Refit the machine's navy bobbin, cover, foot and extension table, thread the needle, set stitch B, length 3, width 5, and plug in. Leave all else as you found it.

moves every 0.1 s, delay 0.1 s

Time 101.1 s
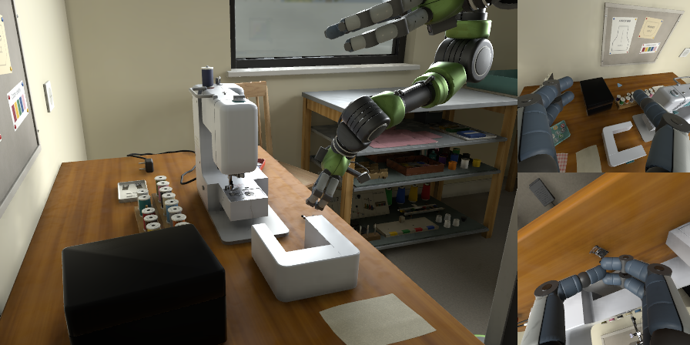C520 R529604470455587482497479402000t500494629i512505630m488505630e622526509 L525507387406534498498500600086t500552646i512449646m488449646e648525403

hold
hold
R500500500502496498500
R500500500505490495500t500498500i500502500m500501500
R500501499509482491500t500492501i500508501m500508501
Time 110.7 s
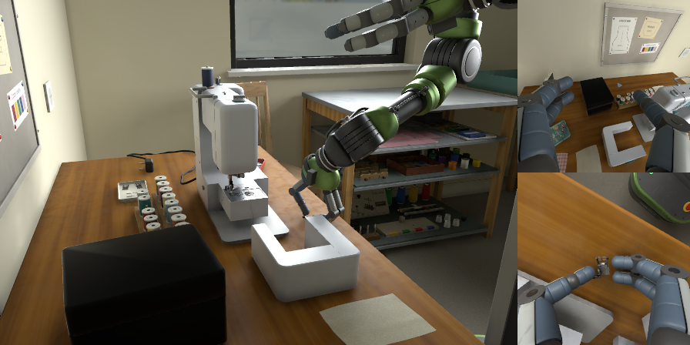C520 R529612469489599509574514434021t500480629i512519631m488519631e611526501 L525507387406534498498500600086t500552646i512449646m488449646e648525403

R501500501
R501501501
R501502501
hold
R501502500
R501503500
hold
R500499501
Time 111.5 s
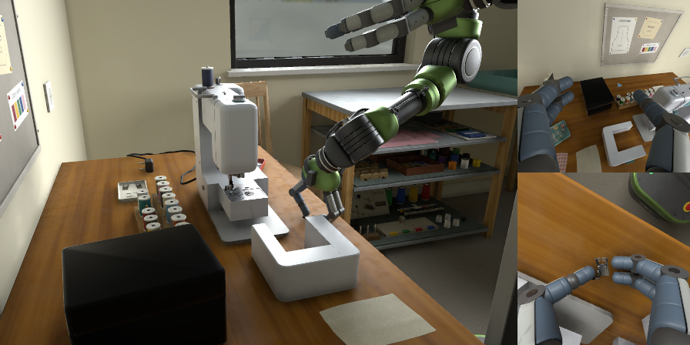C520 R529612469489599509574514434021t500480629i512518630m488518630e611526501 L525507387406534498498500600086t500552646i512449646m488449646e648525403

R500499501
hold
Ri500501501m500501501
hold
Ri500501501m500501501
Rt500504500i500496500m500495500
Ri500495500
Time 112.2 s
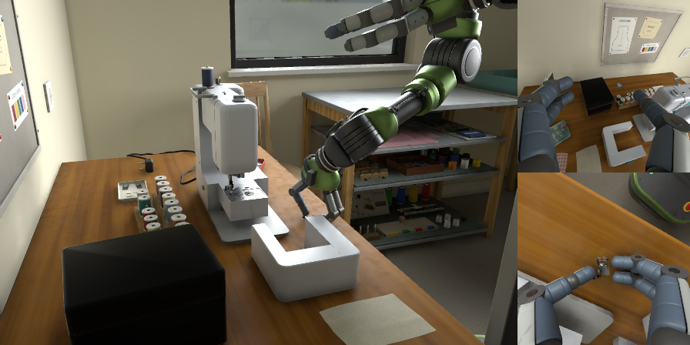C520 R529612469489599509574514434021t500480629i512518630m488518631e611526501 L525507387406534498498500600086t500552646i512449646m488449646e648525403

Rt500504500i500495500m500495500
Rt500504500i500495500m500495500
Rt500504500i500495500m500495500
Rt500504500i500495500m500495500
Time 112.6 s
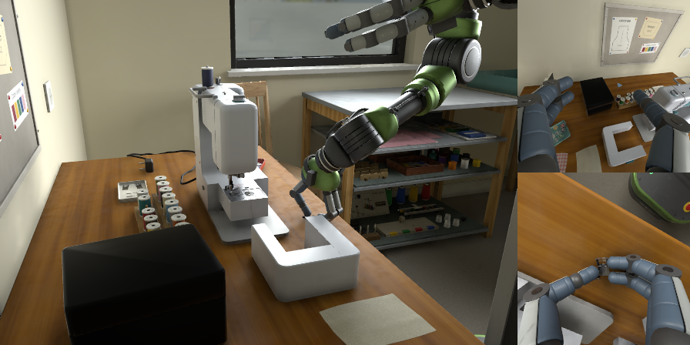C520 R529612469489599509574514434009t500486629i512512630m488512631e611526501 L525507387406534498498500600086t500552646i512449646m488449646e648525403

Rt500504500i500495500m500495500
Rt500504500i500498500m500495500
Rt500502500i500501500m500496500
Rt500501499i500499499m500500499
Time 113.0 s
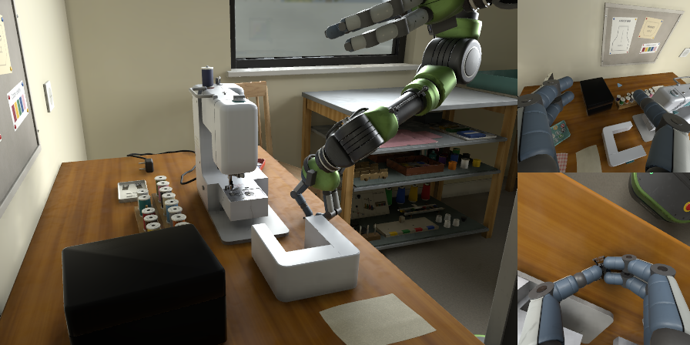C520 R529612469489599509574514434001t500489629i512509631m488506631e611526501 L525507387406534498498500600086t500552646i512449646m488449646e648525403

R501501500t500502498i500497498m500500499
hold
Rt500503499i500496499m500499500
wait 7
Rt500502499i500498499
R501499501500499500500t500501500i500499500
R501496501499496500500t500499500i500501500m500502500
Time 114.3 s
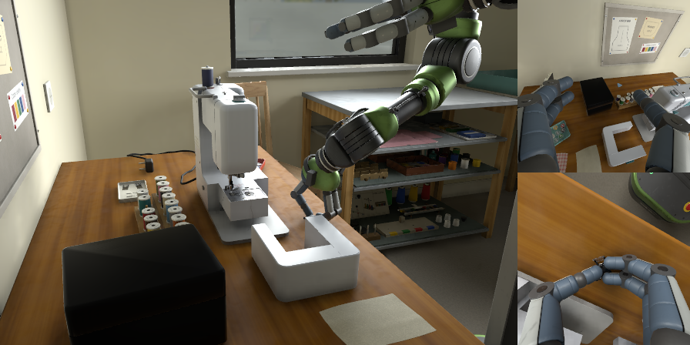C520 R529612469489599509574514434000t500489629i512509631m488505630e611526501 L525507387406534498498500600086t500552646i512449646m488449646e648525403

R501492501499491499500t500497500i500503500m500503500
R501490501498482497500t500495500i500505500m500505500
R500490501497474495500t500492500i500509500m500512500
R500492501497471495500m500511501
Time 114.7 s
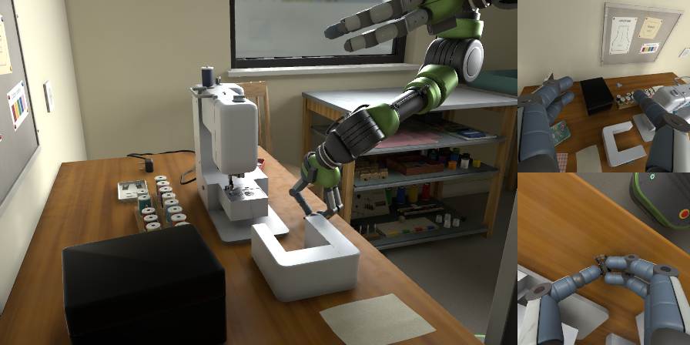C520 R529610469491599507581512443008t500486629i512512631m488509630e613526503 L525507387406534498498500600086t500552646i512449646m488449646e648525403

R500494501497474496500
R500495501498482498500
R500497501
hold
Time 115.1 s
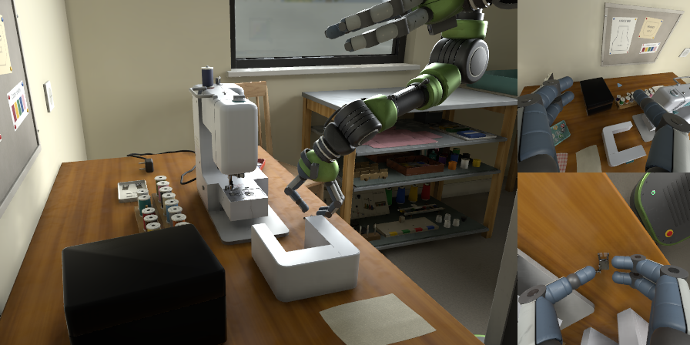C520 R529608469494600502594506465020t500481629i512518631m488518631e618526506 L525507387406534498498500600086t500552646i512449646m488449646e648525403

hold
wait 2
R501503500500502500500i500499500
R502507499500504500500t500502499i500498499m500498499
R502510499500504500500t500500501i500499500m500499500
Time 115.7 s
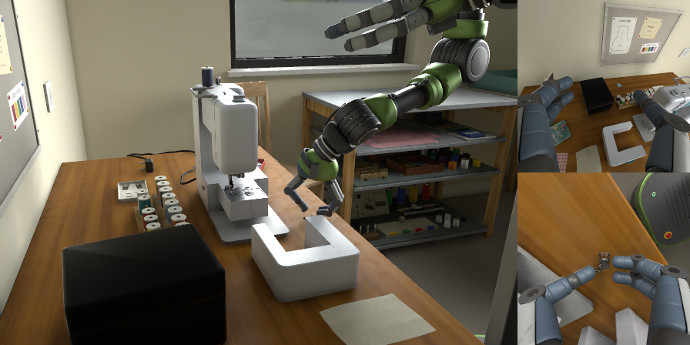C520 R529608469494600502594506467021t500481629i512519631m488518631e618526507 L525507387406534498498500600086t500552646i512449646m488449646e648525403

R502511499t500502499i500498499m500498499
R501508500500502500500t500500501i500499500m500500501
Ri500500501
Ri500501500
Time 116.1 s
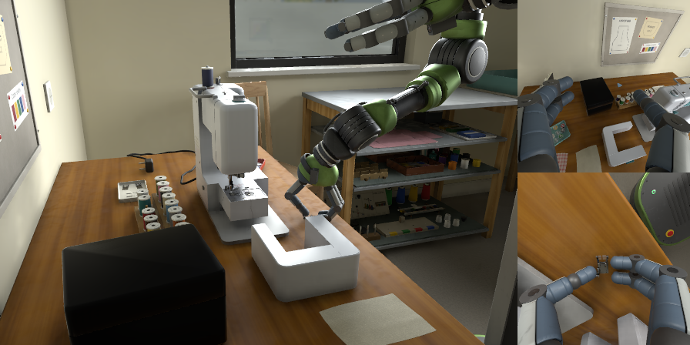C520 R530612469494600502593506463018t500482629i512517630m488517630e617526506 L525507387406534498498500600086t500552646i512449646m488449646e648525403

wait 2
R501500500
R501501500
R501502500
hold
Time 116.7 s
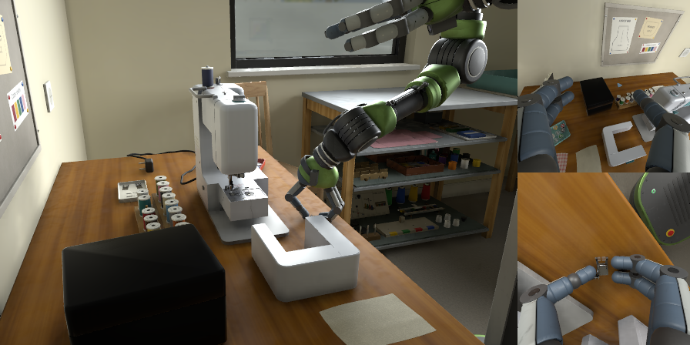C520 R530612469494600502593506463019t500481630i512518630m488517631e617526506 L525507387406534498498500600086t500552646i512449646m488449646e648525403

R500502500
R500503500
R500504501
R501499500
Rt500500499i500500501
hold
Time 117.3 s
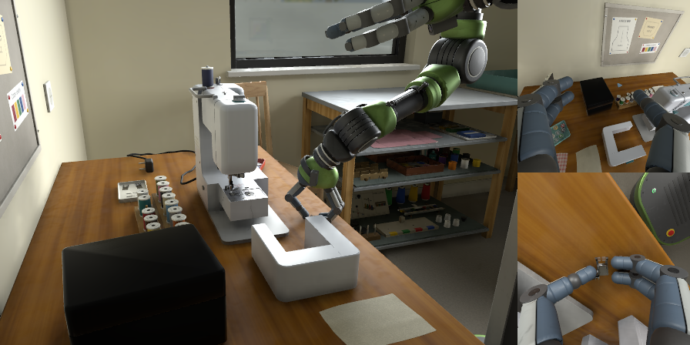C520 R530612469494600502593506463019t500482630i512518630m488517630e616526505 L525507387406534498498500600086t500552646i512449646m488449646e648525403

Rt500500499
R501500501t500500501
Rt500500501
hold
R501501501
R500502501t500505500i500495500m500495500
hold
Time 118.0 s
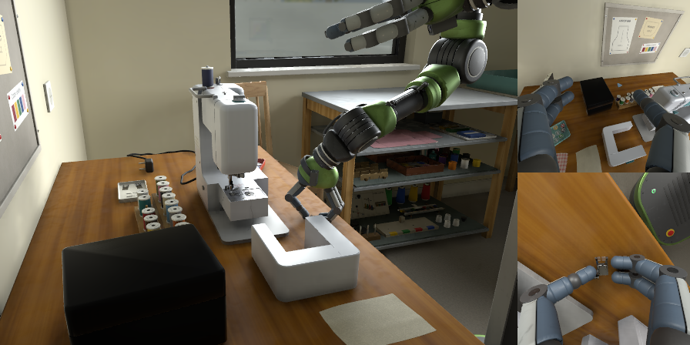C520 R530612469494600502593506463018t500482630i512517631m488517631e616526505 L525507387406534498498500600086t500552646i512449646m488449646e648525403

Rt500505500i500495500m500495500
Rt500505500i500495500m500495500
Rt500501500i500495500m500498500
Rt500501499i500499499m500499499
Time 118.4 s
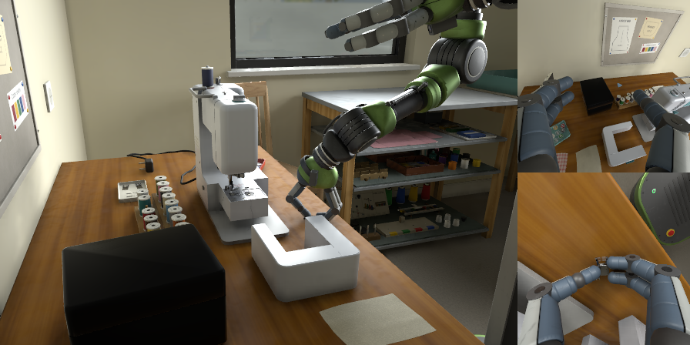C520 R529612469494600502593506463007t500488629i512512631m488512631e616526505 L525507387406534498498500600086t500552646i512449646m488449646e648525403

Rt500502498i500498498m500498498
Rt500504498i500498498m500497498
R501501500
Rt500504498i500497498m500496498
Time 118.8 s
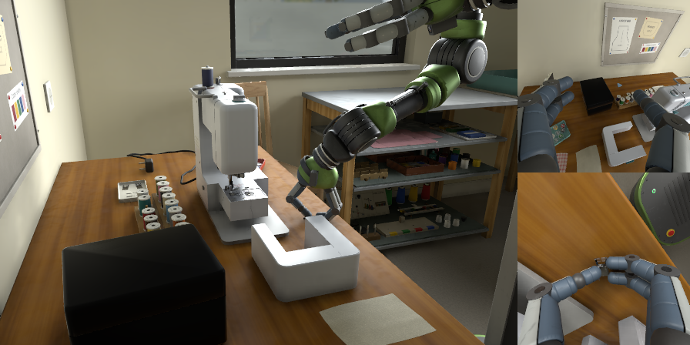C520 R529613469494600502593506463006t500488628i512512630m488512630e616526505 L525507387406534498498500600086t500552646i512449646m488449646e648525403

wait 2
R501500500
R501499501
R501497501
R501496501
R501494500
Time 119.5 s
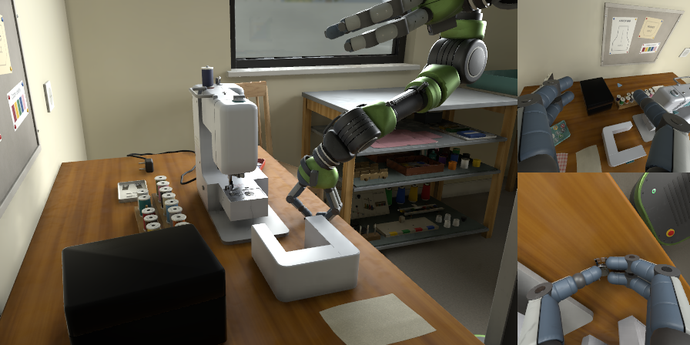C520 R529612469494600502593506463003t500490627i512511629m488510629e616526505 L525507387406534498498500600086t500552646i512449646m488449646e648525403

R501493500t500502500i500498500m500498500
R501491500
R500489500t500501503i500498502m500498502
R500490500t500501503i500498502m500497502
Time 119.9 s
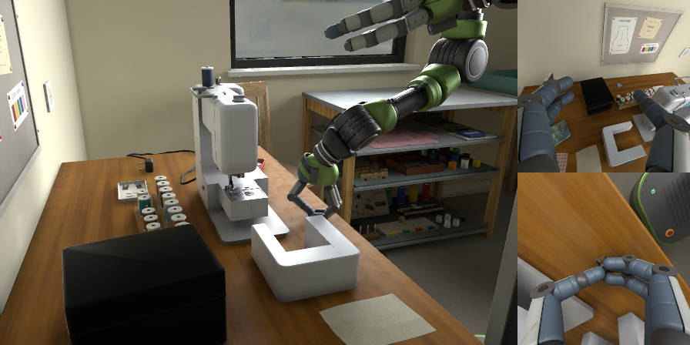C520 R530611469494600502593506463000t500493626i512508628m488508628e617526506 L525507387406534498498500600086t500552646i512449646m488449646e648525403

Rt500502503i500497502
Rt500500501i500500501m500500501
Rt500503498i500498499m500498499
Rt500505497i500496498m500496498
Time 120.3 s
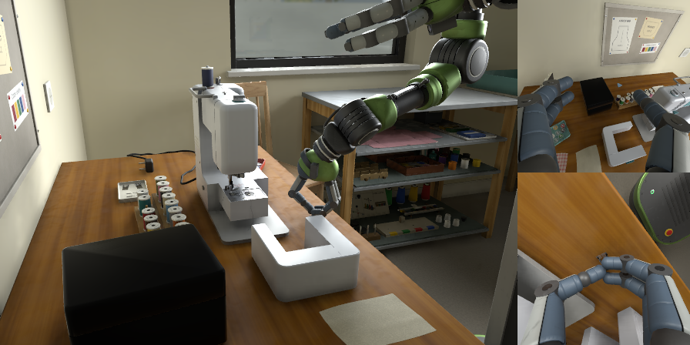C520 R529608469494600502593506463000t500494630i512506631m488506631e618526506 L525507387406534498498500600086t500552646i512449646m488449646e648525403

R501494500t500501498i500500499m500500499
R501487500t500488501i500511501m500511501
R501481500t500481501i500520501m500520501
R501478500t500478501i500520500m500521500
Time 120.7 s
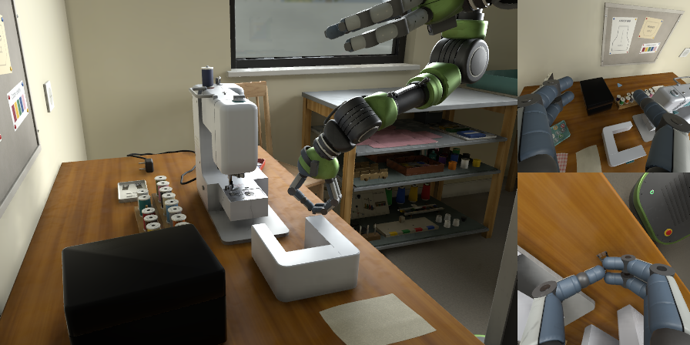C520 R529606469494600502593506463004t500489629i512510630m488510631e618526506 L525507387406534498498500600086t500552646i512449646m488449646e648525403

R501482501i500514500m500514500
R501488501
hold
Ri500501500
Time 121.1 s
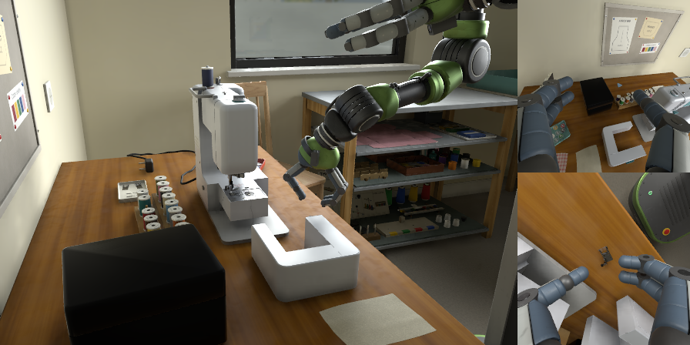C520 R530601469494600502593506463039t500471629i512527631m488527631e619526507 L525507387406534498498500600086t500552646i512449646m488449646e648525403

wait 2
Rt500499501i500501501m500501501
Rt500492508i500508507m500508507
Rt500476516i500523515m500523515
Rt500466515i500534515m500534515
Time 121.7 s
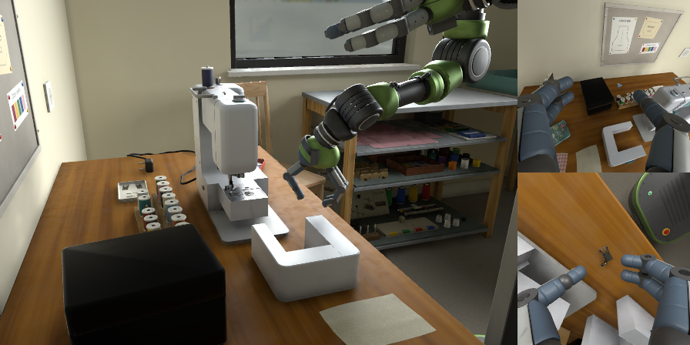C520 R530601469494600502593506463050t500466635i512533636m488533636e619526507 L525507387406534498498500600086t500552646i512449646m488449646e648525403

Rt500467508i500536508m500536508
Rt500480502
Rt500488499i500511499m500511499
hold
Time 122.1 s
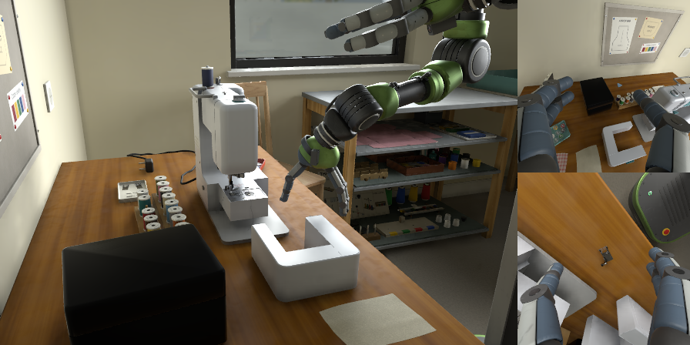C520 R530601469494600502593506463123t500430647i512571647m488571647e619526507 L525507387406534498498500600086t500552646i512449646m488449646e648525403

hold
R500499500498500500500t500505500i500494500m500495500
R500498501495499499500t500512500i500488500m500489500
R500498502492499498500i500489500m500489500
R500497503489499498500t500510499i500490499m500490499
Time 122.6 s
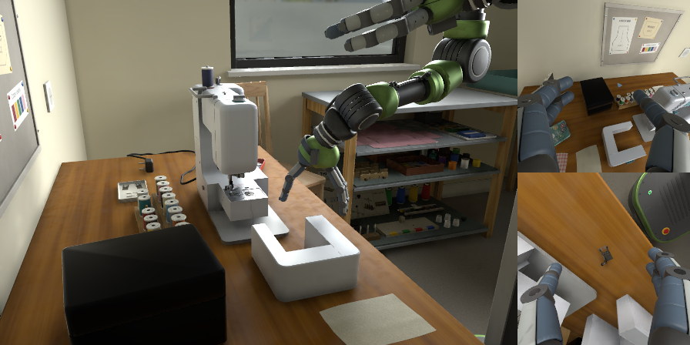C520 R529601469494600501593506463124t500428646i512570647m488570647e620526508 L525507387406534498498500600086t500552646i512449646m488449646e648525403

R500497503486499497500t500510499i500490499m500490499
R500497504484498497500t500511500i500489500m500489500
R500497505482498496500t500512500i500488500m500488500
R500496505481498496500t500512500i500488500m500488500
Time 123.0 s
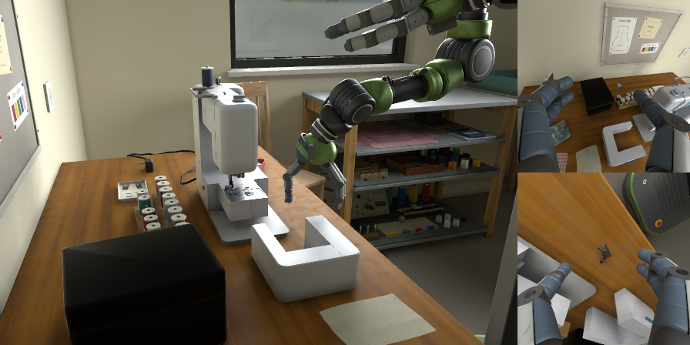C520 R529600470498599487593497464092t500445646i512554646m488554647e622526509 L525507387406534498498500600086t500552646i512449646m488449646e648525403

R500495504480498496500t500511500i500488500m500488500
R500496504481498497500t500512500i500488500m500488500
R500496504481498497500t500512500i500488500m500488500
R500496504482498497500t500512500i500488500m500488500
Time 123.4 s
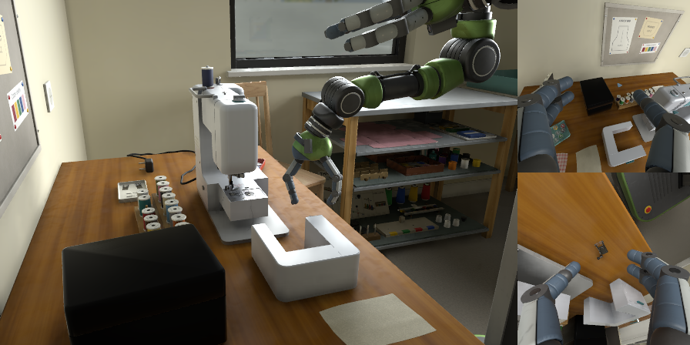C520 R529599470503594467594486468064t500459646i512539647m488540647e625526508 L525507387406534498498500600086t500552646i512449646m488449646e648525403

R500497504482498497500t500512500i500488500m500488500
R499497504482498496500t500512500i500488500m500488500
R499497504483498497500t500512500i500488500m500488500
R499497503485498497500t500504499i500497499m500497499
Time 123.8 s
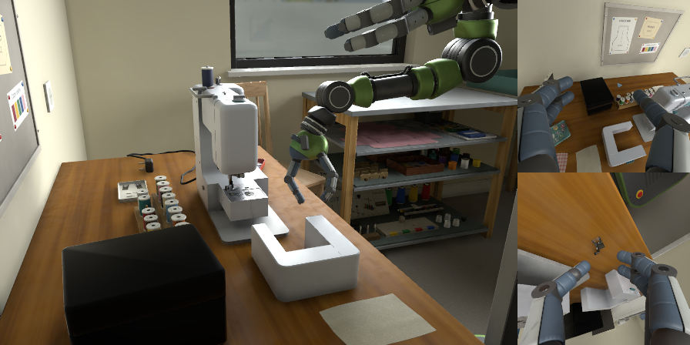C520 R529598471507586449594477473034t500474646i512525647m488525647e625526507 L525507387406534498498500600086t500552646i512449646m488449646e648525403

R500498502488499498500t500503500i500497500m500497500
R500500501491499498500t500502499m500498499
R501504500493499499500t500506498i500495499m500495499
R501507499495499499500t500501500i500499500m500499500
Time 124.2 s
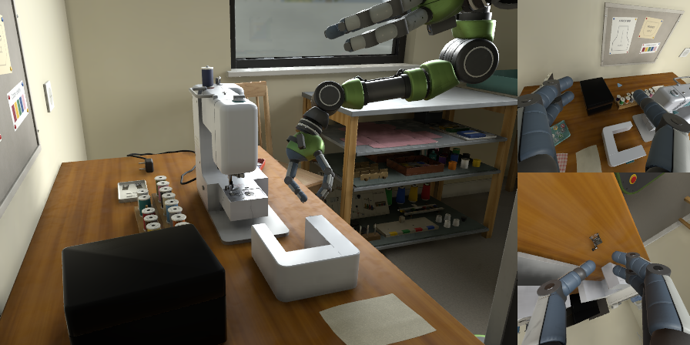C520 R529597472510578438593471479023t500480645i512520647m488520646e623526506 L525507387406534498498500600086t500552646i512449646m488449646e648525403

R501510497t500503500i500498500m500498500
R501511497498500500500t500500501m500499501
R501512496t500501500i500498500m500498500
R501511497t500499500i500501500m500501500
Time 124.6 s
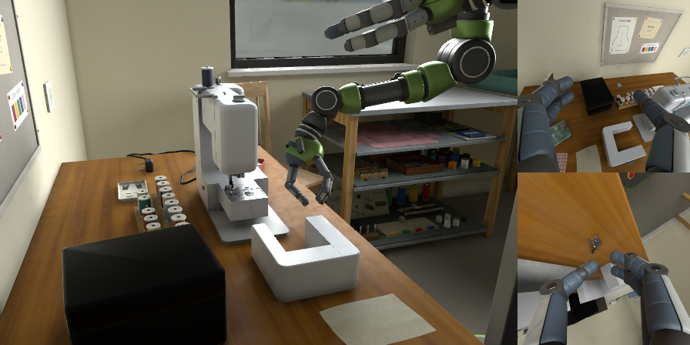C520 R529600471511575434593469481017t500483645i512517646m488517646e621526506 L525507387406534498498500600086t500552646i512449646m488449646e648525403

Ri500500501m500500501
R501504499i500500501m500500501
Rt500500501i500499500
hold
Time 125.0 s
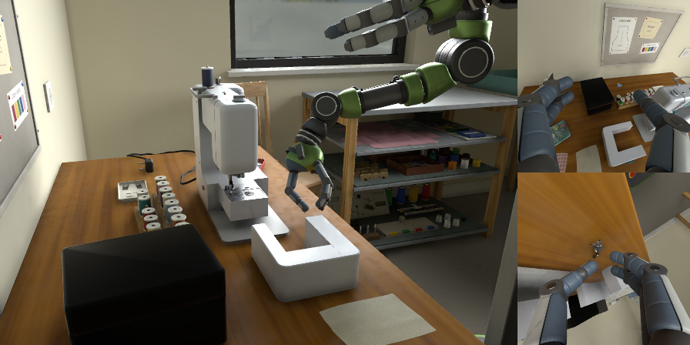C520 R529603470511574434593469481018t500482645i512517647m488517647e620526506 L525507387406534498498500600086t500552646i512449646m488449646e648525403

Rm500500499
R501499500
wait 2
R501504499500502500500t500503499i500498500m500499500
R501508497500505500500t500506498i500496499m500496499
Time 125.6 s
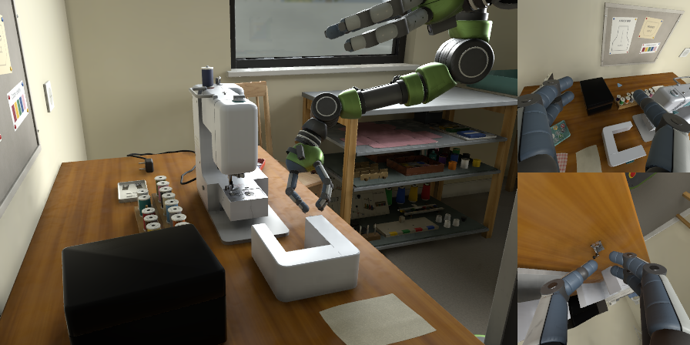C520 R529603470511574434593469481017t500483646i512516647m488517646e621526506 L525507387406534498498500600086t500552646i512449646m488449646e648525403

R501511497t500502499i500499499m500499500
R500510498500504500500t500499500i500500501m500499500
R500507499t500498501i500501501m500500501
hold
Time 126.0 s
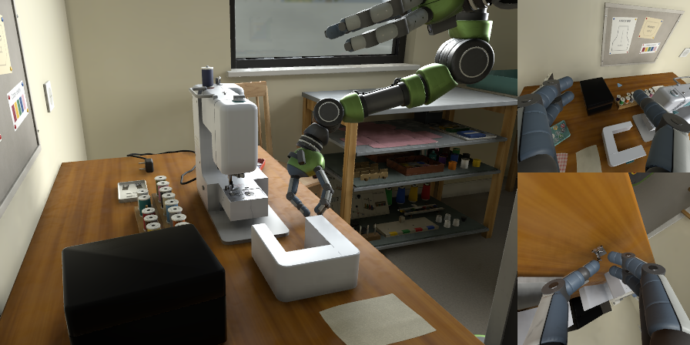C520 R529606469508574433592469477012t500485645i512515647m488515646e621526506 L525507387406534498498500600086t500552646i512449646m488449646e648525403

hold
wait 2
R501500500
R501501500
hold
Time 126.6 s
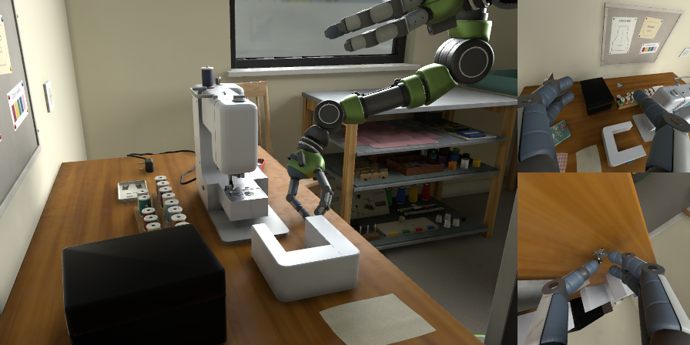C520 R529607469508574433592469476013t500484645i512515647m488515647e620526506 L525507387406534498498500600086t500552646i512449646m488449646e648525403

R500502500
hold
R501502501
R502503500
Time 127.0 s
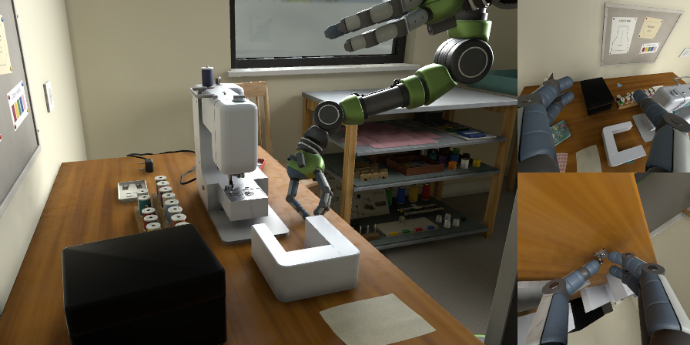C520 R529607469507574433592469476012t500486645i512515647m488515647e620526506 L525507387406534498498500600086t500552646i512449646m488449646e648525403

R502503500t500498501
R501499500t500497501
R502499500
Rt500496501
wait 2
